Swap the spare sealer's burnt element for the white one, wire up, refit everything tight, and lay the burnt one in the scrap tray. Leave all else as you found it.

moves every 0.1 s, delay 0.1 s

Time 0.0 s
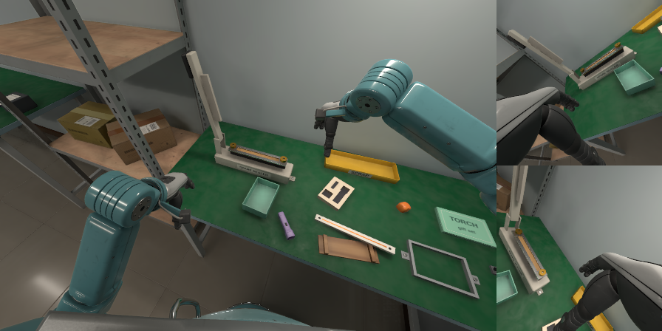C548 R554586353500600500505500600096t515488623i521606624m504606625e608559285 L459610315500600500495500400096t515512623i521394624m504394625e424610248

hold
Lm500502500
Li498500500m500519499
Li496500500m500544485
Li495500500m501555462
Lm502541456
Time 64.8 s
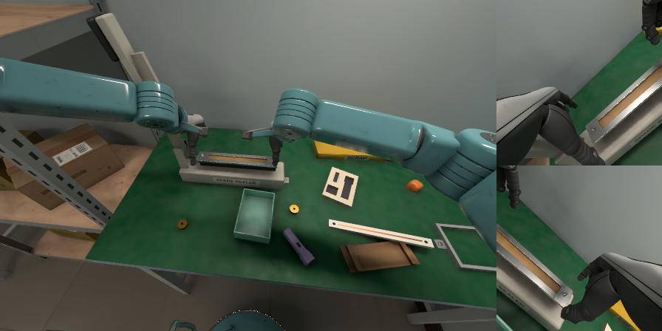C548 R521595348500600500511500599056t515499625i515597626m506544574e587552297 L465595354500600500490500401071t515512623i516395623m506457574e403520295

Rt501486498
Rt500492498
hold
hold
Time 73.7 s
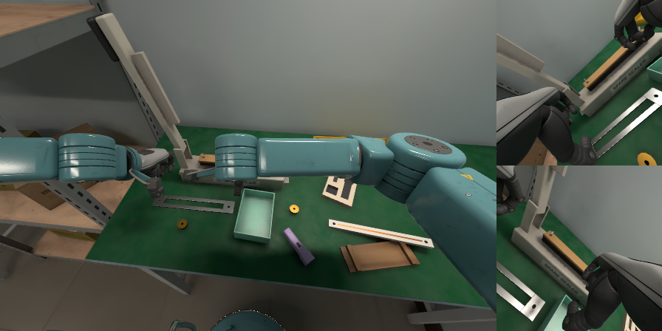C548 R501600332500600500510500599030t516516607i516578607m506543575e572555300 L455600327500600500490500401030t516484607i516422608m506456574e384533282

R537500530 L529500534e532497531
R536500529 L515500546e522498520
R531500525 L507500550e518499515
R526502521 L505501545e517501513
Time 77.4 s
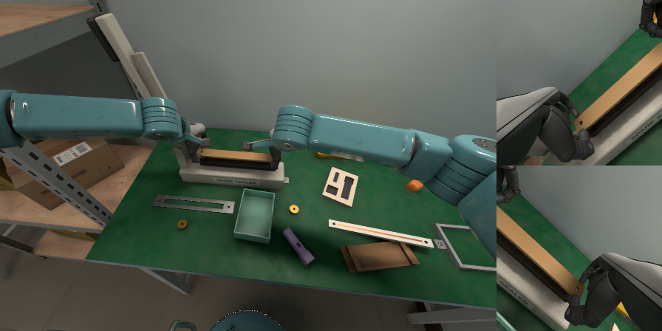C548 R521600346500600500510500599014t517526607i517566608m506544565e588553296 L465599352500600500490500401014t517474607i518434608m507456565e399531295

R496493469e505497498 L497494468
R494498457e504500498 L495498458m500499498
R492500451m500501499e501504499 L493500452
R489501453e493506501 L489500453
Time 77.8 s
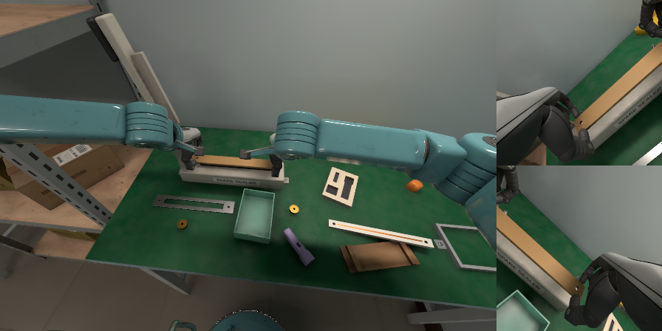C548 R519598330500600501510500599014t517526607i517566608m506544563e589554295 L463598336500600501490501401015t517474607i518434608m507455563e392531290

R476500464e477506507 L476500464
R462500477e461505511 L463501477
R452501491e452496513 L453502491
R451503500e451489511 L452503501
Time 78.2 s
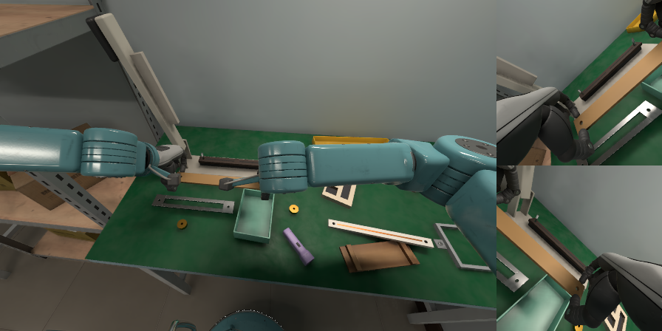C548 R505598319500600500511500599014t517526607i517566608m506545563e575555299 L449598325500600501490501401015t518474607i518434608m507455562e379533275

R454512504e455497506 L455512505
R461523504e461508500 L462523504
R474536503e475517496 L475536503
R487543501e488521494 L488543502
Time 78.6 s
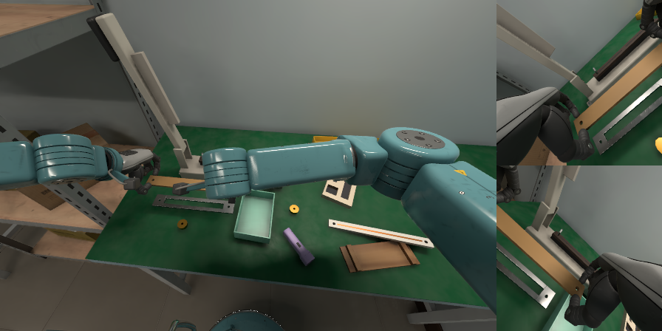C548 R489608321500600500511500599014t517526607i517566608m506545563e560557300 L433607327501600500490500401015t517474607i518434608m507455562e372537263

R497542500 L497543501500501500500
R500535500 L500536500
R500525500e500518493 L501526499
R500517500 L501517499
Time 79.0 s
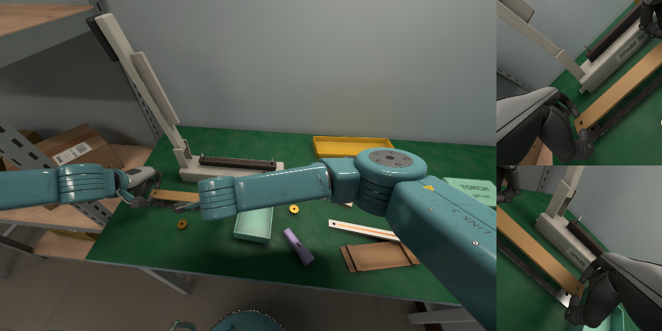C548 R488622321500600500511500599014t517526607i517566608m506545563e558565297 L432622327501600500489500401015t518474607i518434608m507455562e374542266

R500511500 L501511500
R500507500 L501508500
R500504500
hold
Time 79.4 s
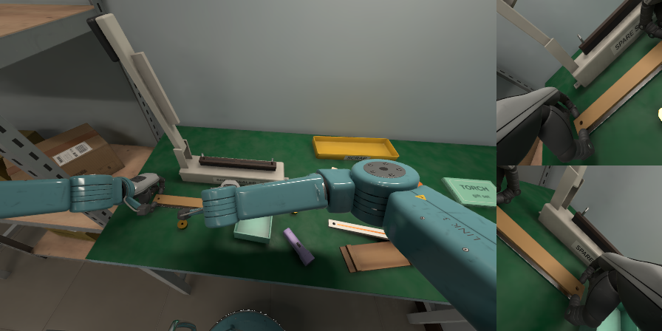C548 R488626321500600500511500599014t517526607i517566608m506545563e558568296 L432626327501600500489500401015t518474607i518434608m507455562e374543267

hold
Rt500507497i501491497 Lt501493497i501509497
Rt500503499i500497499 Lt500498499i500503499
Rt500499500i500501500 Lt500501500i500499500
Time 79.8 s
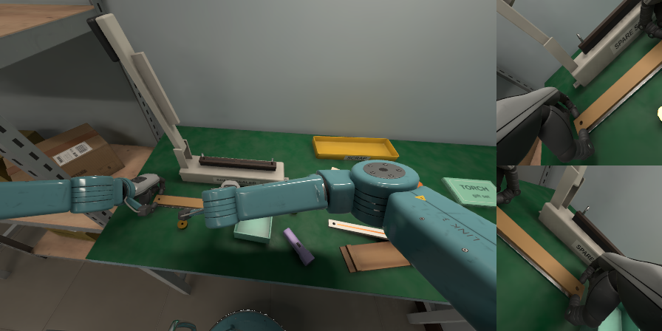C548 R488626321500600500511500599014t517526607i517566609m506545563e558568296 L432626327501600500489500401015t518474607i518434609m507455562e374543267

Rt500498500 Lt500502500
Rt500497500i500502500 Lt500503500i500498500
Rt500497500i500503500 Lt500503500i500497500
R500500500t499495500i499507500m500500502 Lt499505500i499493500m500501502
Rt499495500i499507499m500499506 Lt499505500i499493499m500501506
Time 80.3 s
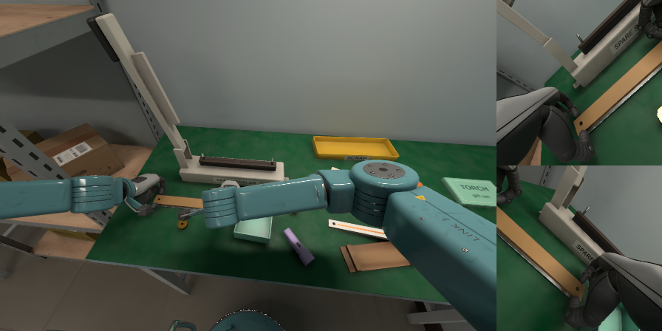C548 R488626321500600500510500599021t517522607i517570609m506545563e558568296 L432626327501600500489500401021t517478607i518430609m507455563e374543268

Ri499506499 Li499495499m500502507
Rm500500506 Lm500501507
Ri500501500m500500506 Lm500500506
R500497500 L499495500
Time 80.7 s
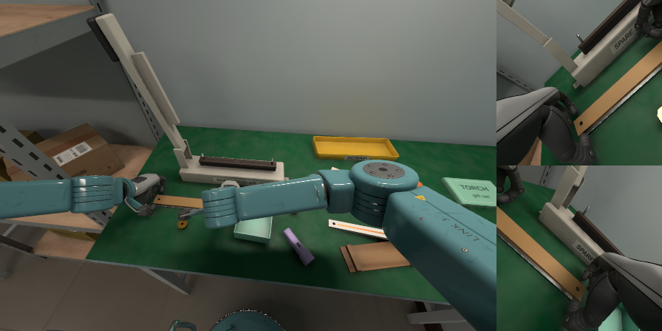C548 R488626321500600500510500599027t516518607i516576608m506544571e558568296 L432626327501600500489500401026t517482607i517425608m507457571e374543268

R500492500m500500503 L499489500m500499503
R500485500 L500478500
R500478500m500500501 L501469500
R500471500 L500458500
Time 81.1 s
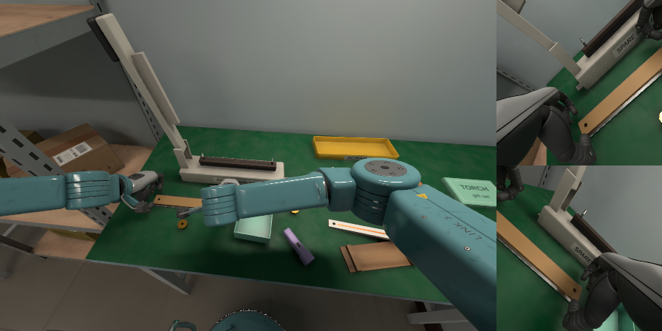C548 R488622321500600500510500599027t516518607i516576608m506544574e558565297 L432619327501600500489500401027t517482607i517425608m507456574e373541265

R500468500e501483507 L500454498
R501470500e500483506 L500460490e494488486
R501474500e500486504 L501473482
R500482500 L501486482
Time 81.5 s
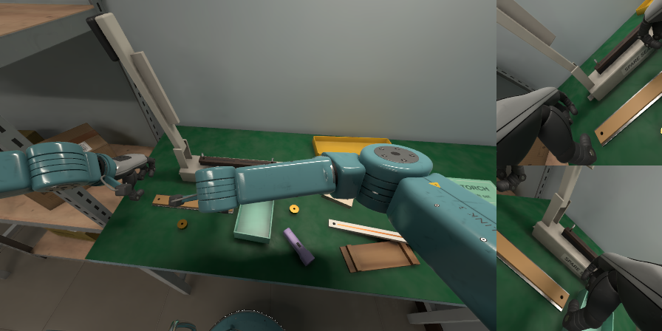C548 R488609321500600500510500599027t516518607i516576608m506544574e559559299 L432602324500600500489501401027t517482607i517425608m507456574e370536258

R500489501 L500495486
L500499493
R500499500
hold
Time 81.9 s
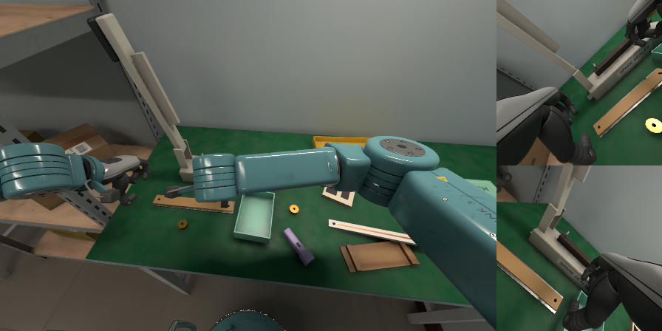C548 R488605321500600500511500599027t516518607i516576608m506544574e559558300 L432600319501600500489500401027t517482607i517425608m507456574e369537255

hold
L500500500500499500500
Rt501499503i500503505m500500504
Rt502491512i500512514m499502521
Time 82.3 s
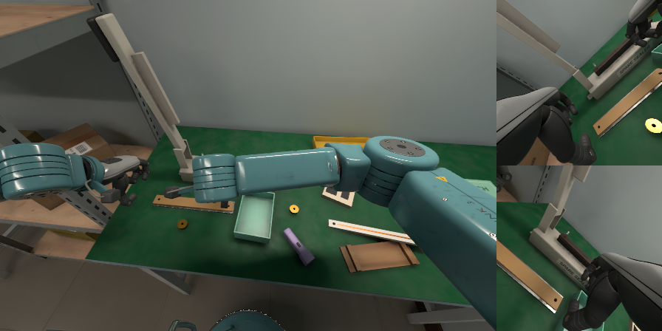C548 R488605321500600500510500599027t516518608i516577609m506543575e559558300 L432600319501600500490500401027t517482607i517425608m507456574e369537255

Rt501480516i502523516m498523542
Rt500474512i504525509m498555544
Rt501479504i505515502m499553528
Rt499490501i504506500m500536510
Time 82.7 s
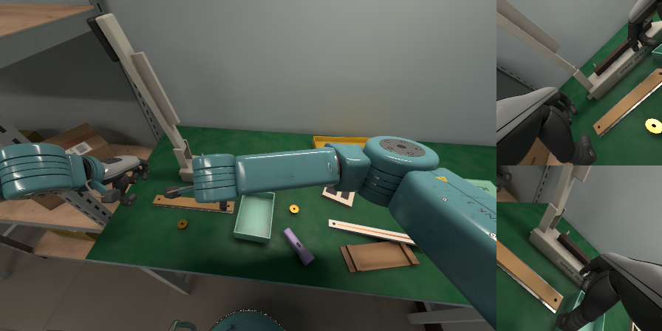C548 R488605321500600500510500599089t517492624i519604624m504588625e559558300 L432600319501600500490500401027t517482607i517425608m507456574e369537255

Rt498495499m500518500
hold
hold
R500495500t499508501i500496501m500496500
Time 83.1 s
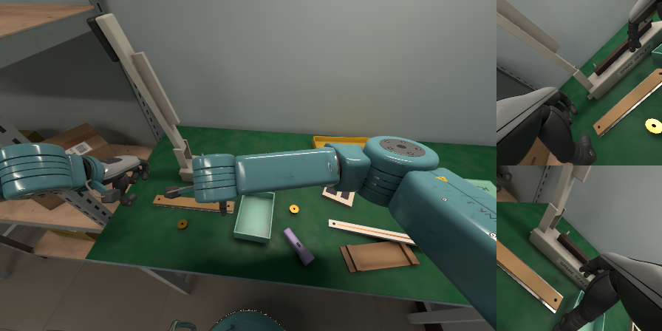C548 R488605321500600500510500599096t515488623i522606624m504605625e559558300 L432600319501600500490500401027t517482607i517425608m507456574e369537255

R500489501t500514501i500491501m500489500
R501480505t500516501i500488501m500488500
R502476511t500514500i500488500m500488500
R505482527t500513500i500489500m500488500
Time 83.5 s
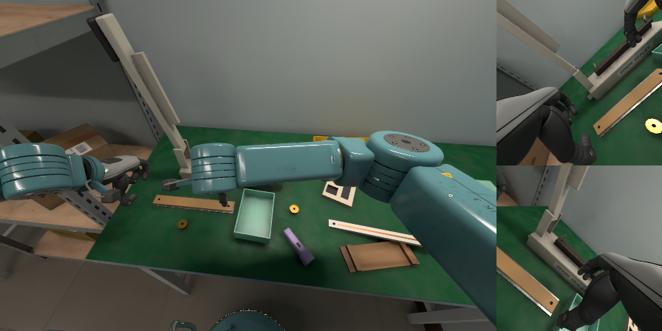C548 R488597325500600500510500599070t515506624i521591626m504591625e559554301 L432600319501600500490500401027t517482607i517425608m507456574e369537255

R507493543t500514500i500489500m500488500e507489503
R509499552t500513500i500488500m500488500e505490502
R509501551t500505500i500489500m500488500
R507506540t500502500i500494500m500495500 L500500500
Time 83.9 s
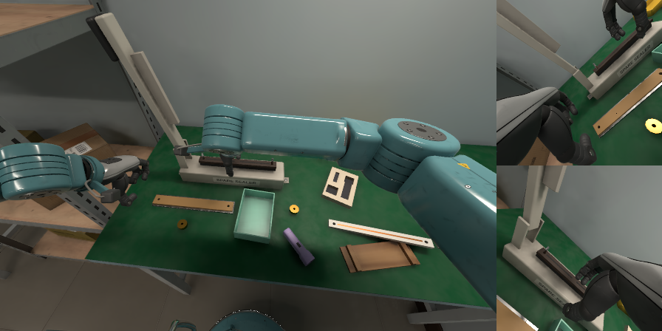C548 R492596343500600499511501599044t515519624i521578626m504577625e561550301 L432600319501600500490500401027t517482607i517425608m507456574e369536255

R505514528t500502500i500495500m500495500
R502517515i500496500
R500516505t500499500i500499500m500499500
R499513500t500505499i500496499m500498499
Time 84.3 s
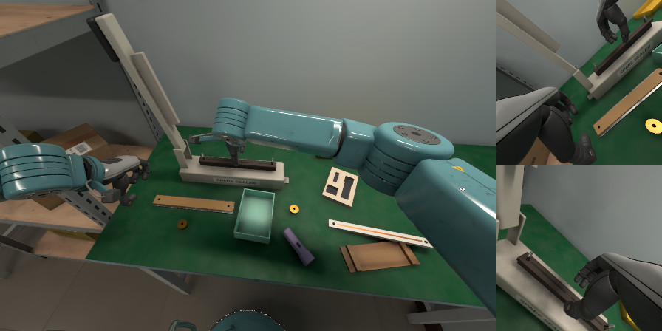C548 R493602351500600500510500599038t515520624i521573626m504573625e560553301 L432600319500600500490500401027t517482607i517425608m507456574e369537255

R500510500t500501500i500499500m500499500
R500508500t500504500i500496500m500498500
R500507500t501510499i499493499m500496500
R500505500t500499500i500501500m500501500
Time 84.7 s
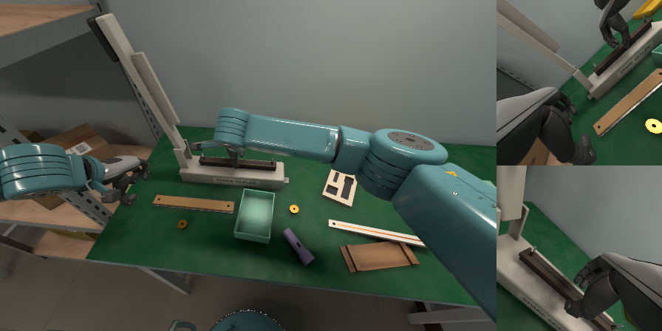C548 R493606351500600500510500599027t516526624i521568625m504570625e560555300 L432600319501600500490500401027t517482607i517425608m507456574e369536255

Rm500502500
hold
hold
Rt500502500i500497500m500497500
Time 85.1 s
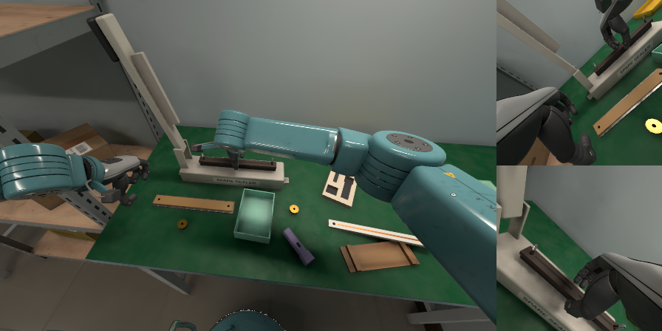C548 R493606351500600500510500599035t515522624i521572625m504572625e560555300 L432600319501600500490500401027t517482607i517425608m507456574e369536255

Rt500505500i500495500m500495500
Ri500495500
Ri500495500m500495500
Rt500503500i500495500m500495500
Ri500495500m500495500
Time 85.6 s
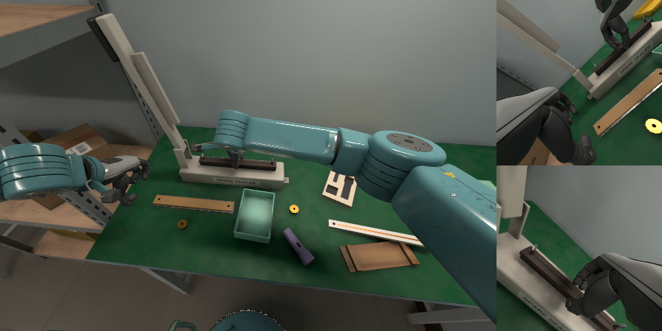C548 R493606351500600500510500599025t515526624i521566625m504567625e560555300 L432600319501600500490500401027t517482607i517425608m507456574e369536255

Rt500503500i500495500m500495500
Rt500503500i500495500m500495500
Rt500499500i500499500m500499500
Rt500504499i500496499m500499499
R500500499t501509497i499494497m500498498
Rt501513497i499491497m500496498
R500499499
R500495500
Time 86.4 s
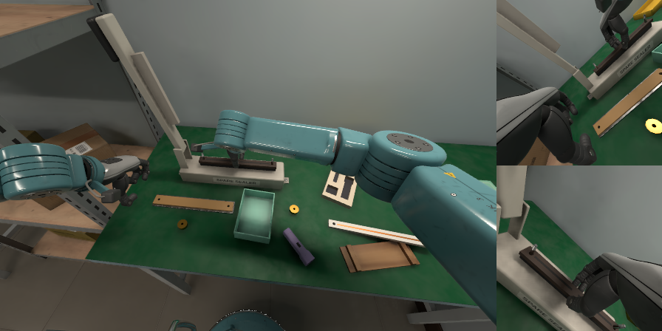C548 R493606351500600500510500599017t515530624i521562625m504562625e560555300 L432600319501600500490500401027t517482607i517425608m507456574e369537255

R500491500m500495498
R500487500i500491497
R500485500e501489503
R500483500
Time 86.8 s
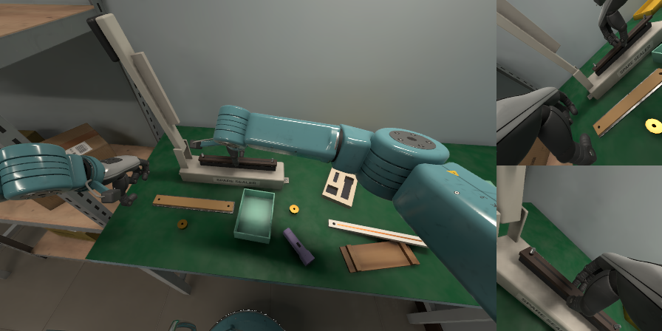C548 R493601351500600500510500599017t515529624i521561625m504562625e560552301 L432600319501600500490500401027t517482607i517425608m507456574e369536255

R501483500
R503481501
R510481502
R525487507
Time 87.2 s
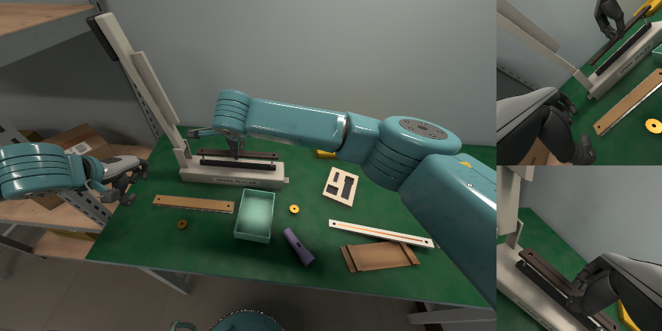C548 R494594351500600500510500599017t515529624i521561625m504562625e562548302 L432600319501600500490500401027t517482607i517425608m507456574e369536255

R541495512500499500500
R550500515e542498495
R552500516
R552500515
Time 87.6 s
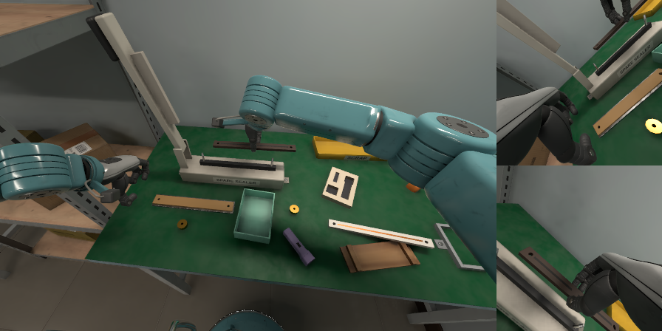C548 R511592356500600500509500600017t515529624i521561625m504562625e578548300 L432600319501600500490500401027t517482607i517425608m507456574e369536255

R552501515500499500500
R553501516
R553501516e533497487 L500500500
R552505515500499499500e530498486
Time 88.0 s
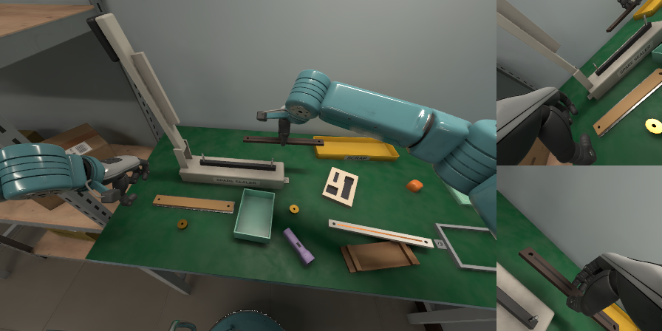C548 R534593363500600500509500600017t515529624i521561625m504562625e593548295 L432600319501600500490500401027t517482607i517425608m507456574e369537255

R552508515e526501486
R551512515e523505485
R550515515500500500500e519504487
R550516515500499500500
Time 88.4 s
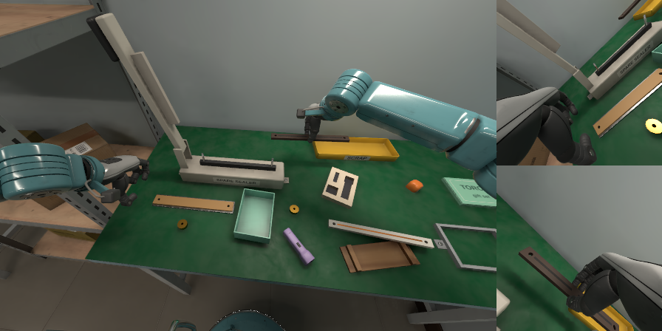C548 R558598370500600500507500600017t515529624i521561625m504562625e603549289 L432600319501600500490500401027t517482607i517425608m507456574e369537255

R550516515
R550516514
R550516514500499500500
R550515515
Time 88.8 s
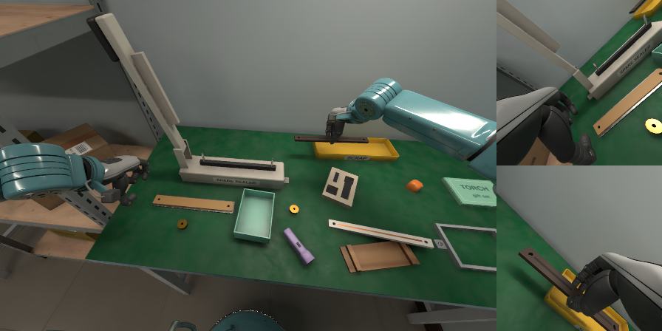C548 R580604376500600500506500600017t515529624i521561625m504562625e608552285 L432600319501600500490500401027t517482607i517425608m507456574e369537255

R548516514m500497499
R542513512
R535511510
R524507508501499500500
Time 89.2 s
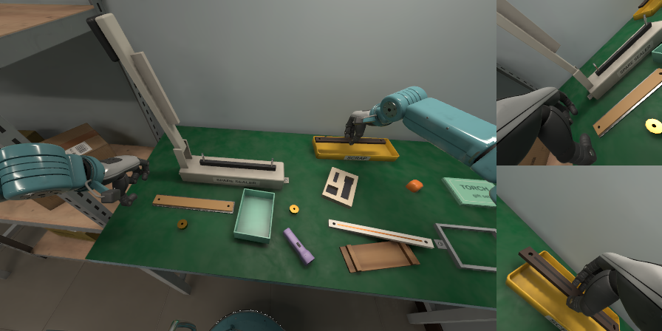C548 R596610381500600500506500600017t515529624i521561625m504562625e606554286 L432600319501600500490500401027t517482607i517425608m507456574e369537255

R515505505
R507502502
hold
hold
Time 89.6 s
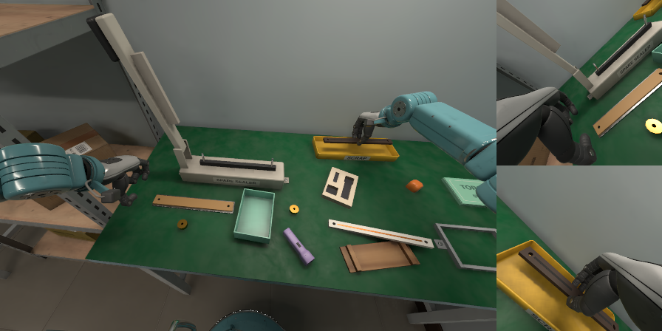C548 R602612383500600500505500600017t515529624i521561625m504562625e604555287 L432600319501600500490500401027t517482607i517425608m507456574e369537255

hold
hold
R500505500
R500509500
R499513500
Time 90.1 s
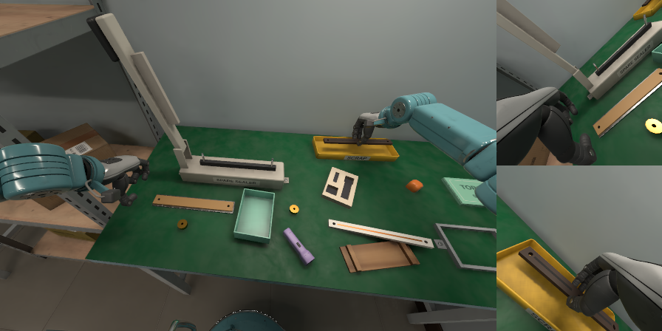C548 R602614383500600500505500600017t515529624i521561625m504562625e604555287 L432600319501600500490500401027t517482607i517425608m507456574e369537255

R499514500
R499514500
R500513500
R500512500
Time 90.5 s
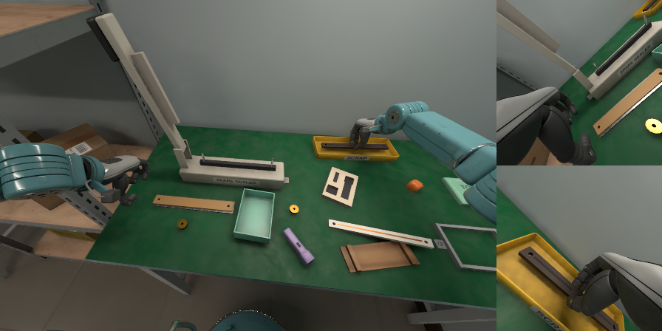C548 R602620383500600500505500600017t515529624i521561625m504562625e602558288 L432600319501600500490500401027t517482607i517425608m507456574e369537255

R500509500
R500505500
hold
R500500500
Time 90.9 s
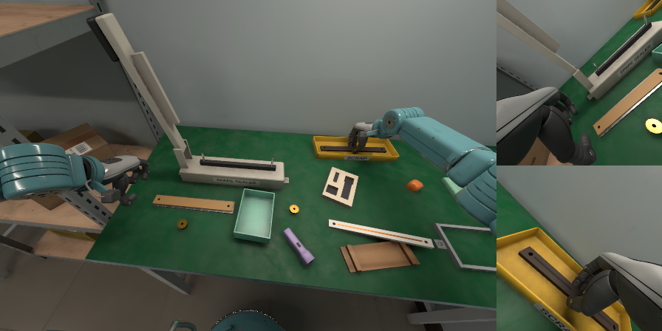C548 R602622383500600500505500600017t515529624i521561625m504562625e600559288 L432600319501600500490500401027t517482607i517425608m507456574e369537255

hold
Rt500509497i499494498
R500500500t500503500i500498500m500499500
Rt500499500i500501500m500501500
Rt500499500i500501500m500502500
Rt500499500i500502500m500502500
